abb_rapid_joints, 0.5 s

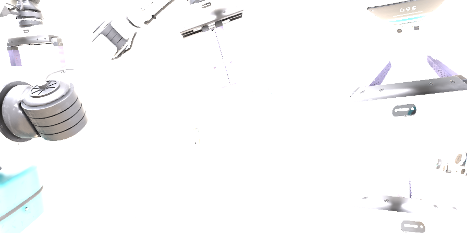R joints 118 -2 57 104 50 95 61, 157 -558 1246, -17 -24 -96, -1 97 -24, 6. L joints 142 9 -93 87 -39 97 -100, 304 -21 1254, 0 0 -100, 0 100 0, 128. Torso joints 393. Camera -357 -537 1280, 96 17 -20, 16 -98 -7
T_ROB_R: MoveAbsJ [117.7,-1.7,56.6,104.3,49.6,94.7,61.4], vmax, fine, tool0;
T_ROB_R: g_MoveTo 6.3;
T_ROB_L: MoveAbsJ [142.1,8.8,-93.3,87.1,-38.7,97.1,-99.8], vmax, fine, tool0;
T_ROB_L: g_MoveTo 128.0;
Set_torso [392.6];

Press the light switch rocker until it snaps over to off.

T_ROB_R: MoveAbsJ [101.6,-5.3,55.7,108.7,60.1,79.9,65.5], vmax, fine, tool0;
T_ROB_R: g_MoveTo 0.2;
T_ROB_L: MoveAbsJ [142.1,8.8,-93.3,87.0,-38.6,97.2,-99.9], vmax, fine, tool0;
Set_torso [391.6];
